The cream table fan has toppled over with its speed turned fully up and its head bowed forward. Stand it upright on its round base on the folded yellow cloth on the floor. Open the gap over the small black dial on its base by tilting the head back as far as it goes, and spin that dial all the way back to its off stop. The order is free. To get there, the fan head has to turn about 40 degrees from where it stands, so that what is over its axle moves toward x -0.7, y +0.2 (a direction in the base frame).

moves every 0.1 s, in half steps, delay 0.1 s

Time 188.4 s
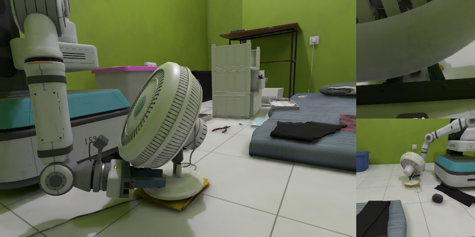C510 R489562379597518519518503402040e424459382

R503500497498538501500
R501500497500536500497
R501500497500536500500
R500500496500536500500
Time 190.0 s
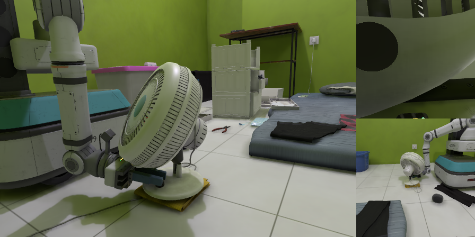C510 R489562378596519479479503402022e433457386

hold
R500500500500500500497
hold
R500498500500500500497
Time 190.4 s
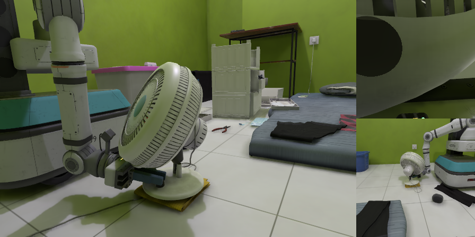C510 R489562378596519479479503402016e433457386

hold
R499500498500500500497
hold
R502500499500500500497
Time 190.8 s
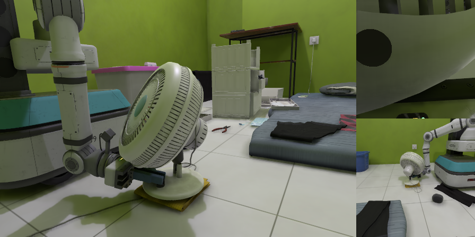C510 R489562378596519480479503402011e433457386

R502498499
R502498499500500500497
R500500500
R500500500500498500500
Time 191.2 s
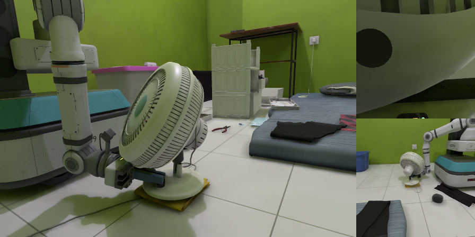C510 R489562378596520480479503402006e433457386

R501500502500484500506
R501500502500470500500
R499500503499462498500
R499500503499460498500
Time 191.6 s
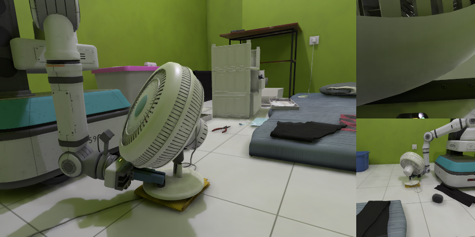C510 R489562378598519493492503400006e428458384

R499500503500460500500
R499500503500462500500
R497500503499464498500
R497500503499466498500
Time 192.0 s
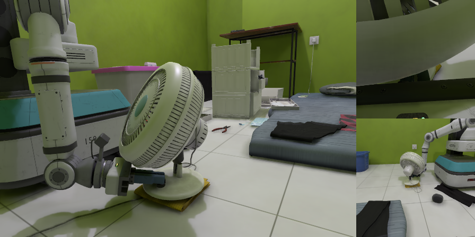C510 R489562379596518520520503402006e423460382

R496500502500470500500
R498500501500478500525
R498500501500488500500
hold
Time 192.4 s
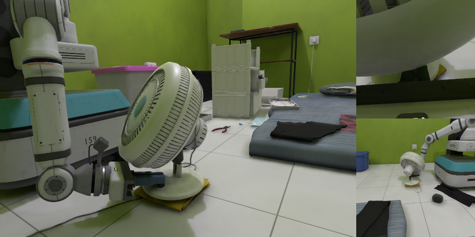C510 R489562379591517538538504408008e422463383

hold
hold
hold
hold
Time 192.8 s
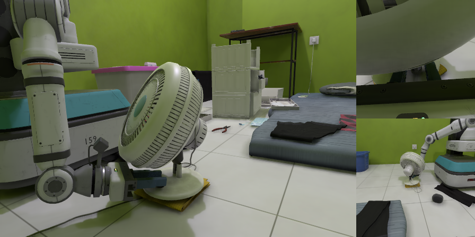C510 R489562379591518539539504408031e422463383

hold
hold
hold
hold
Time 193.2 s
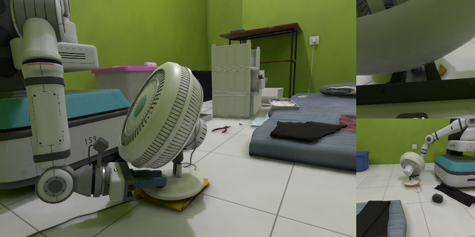C510 R489562379591518539539503408031e422463383

hold
hold
hold
hold
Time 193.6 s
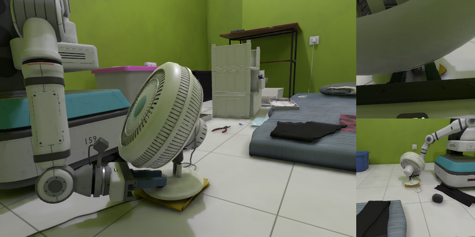C510 R489562379591518539539503408031e422463383

hold
hold
hold
hold
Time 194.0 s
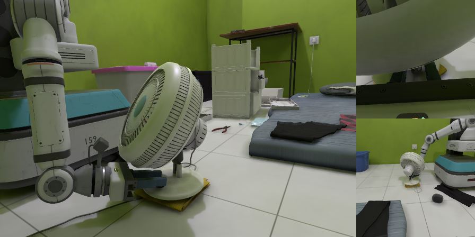C510 R489562379591518539539503408031e422463383

hold
hold
hold
hold
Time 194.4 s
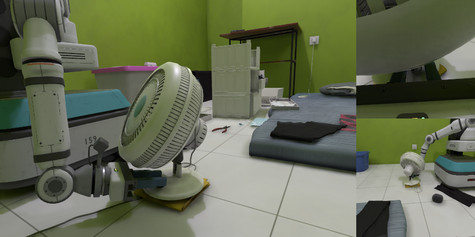C510 R489562379591518539539503408031e422463383

hold
hold
hold
hold
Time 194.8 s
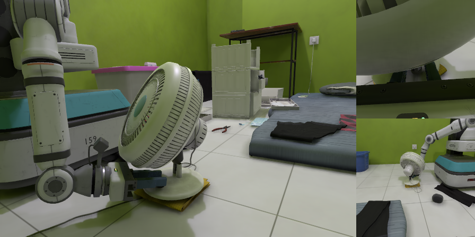C510 R489562379591518539539503408031e422463383

hold
hold
hold
hold
